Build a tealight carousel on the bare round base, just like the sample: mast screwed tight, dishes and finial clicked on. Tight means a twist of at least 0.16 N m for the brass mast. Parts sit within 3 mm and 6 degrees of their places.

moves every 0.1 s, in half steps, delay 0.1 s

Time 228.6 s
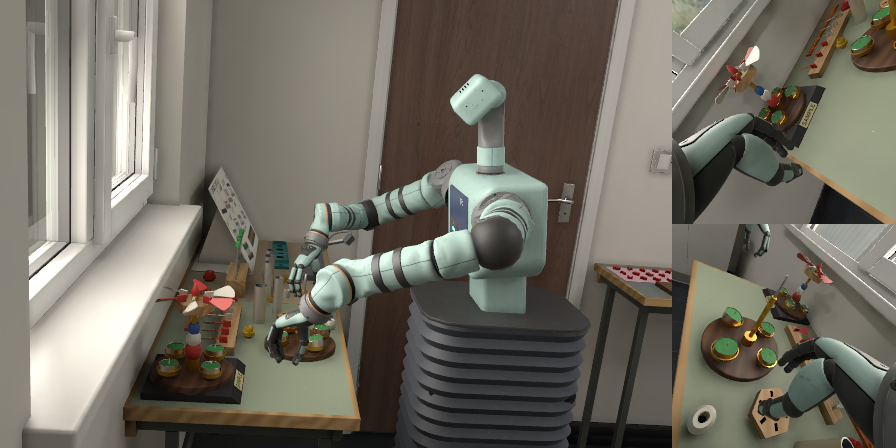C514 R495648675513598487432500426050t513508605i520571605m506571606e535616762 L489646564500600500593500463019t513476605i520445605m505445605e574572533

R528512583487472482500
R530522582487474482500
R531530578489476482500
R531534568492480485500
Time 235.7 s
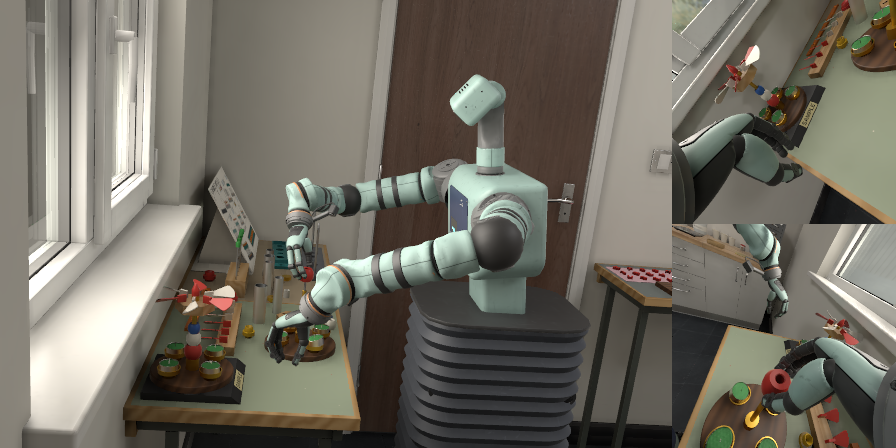C514 R493627642532593483457499410029t513516605i520557605m505558605e517601737 L489646564500600500593500463019t513476605i520445605m505445605e574572533

R500526502
R502528502
R503538504
R503548504
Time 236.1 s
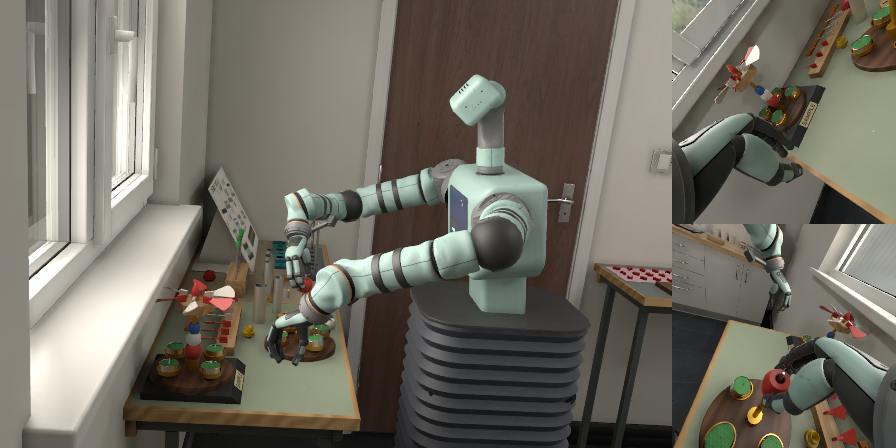C514 R493635642533593483456499410029t513516605i520557605m505558605e519605737 L489646564500600500593500463019t513476605i520445605m505445605e574572533

R502556502e516540489
R502562502
R502562502
R503558504
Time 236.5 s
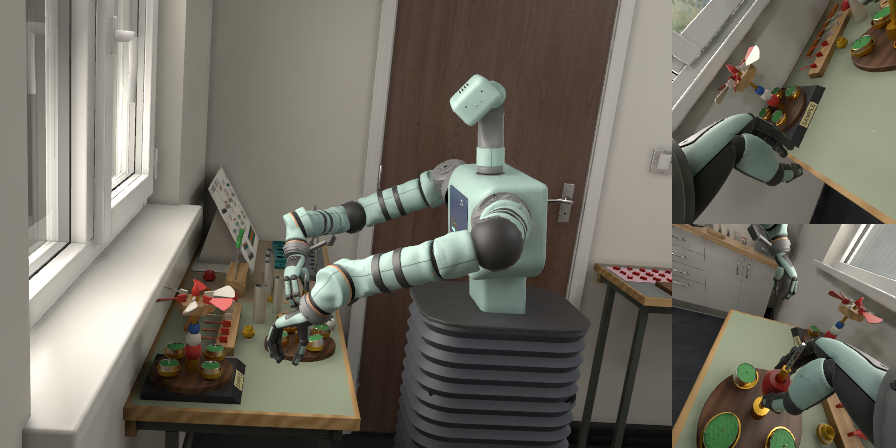C514 R493648642533593483457499410029t513516605i520557605m505558605e522613736 L489646564500600500593500463019t513476605i520445605m505445605e574572532

R503546504
R502532502t500510498i499496499m500495498
R502516502t500503500i500498500m500498500
Rt500499500i500501500m500501500
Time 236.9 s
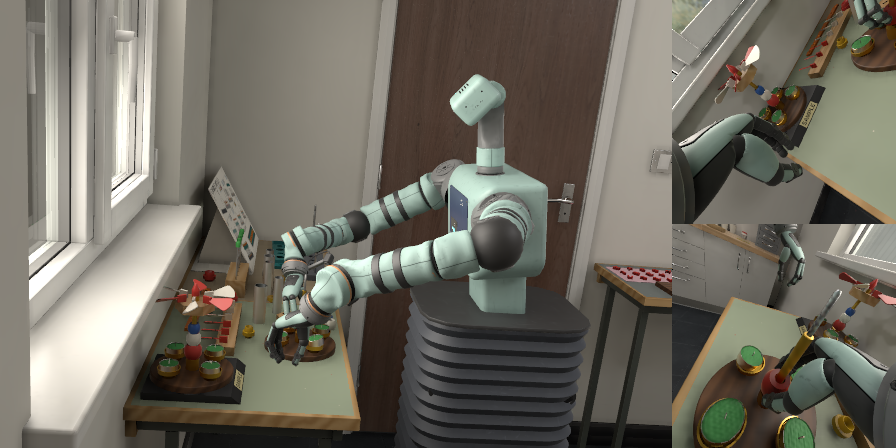C514 R493659642533593483457499410029t513516605i520557605m505558605e525619734 L489646564500600500593500463019t513476605i520445605m505445605e574572532

Rt500499500i500501500m500501500
Rt500498500i500502500m500502500
Rt500498500i500502500m500502500
Rt500495500i500506500m500507500
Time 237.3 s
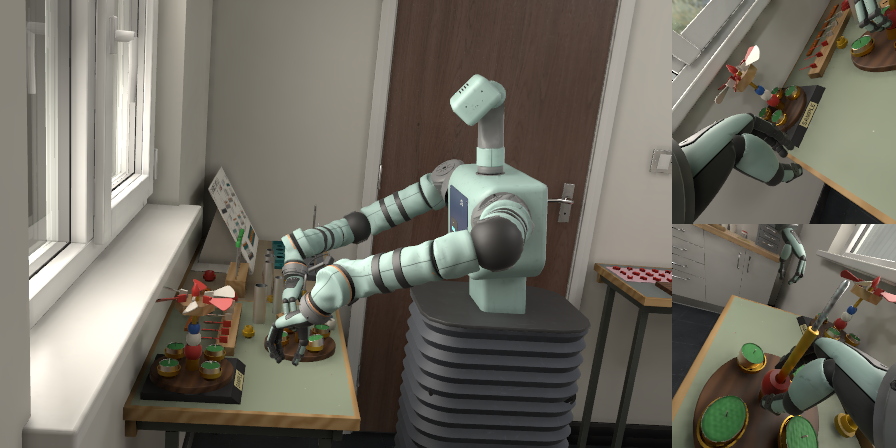C514 R493660642532593483457499410033t513514605i520559605m506560606e525619734 L489646564500600500593500463019t513476605i520445605m505445605e574572533

Ri500508500m500508500
Rt500498499
hold
R500494502t500501500
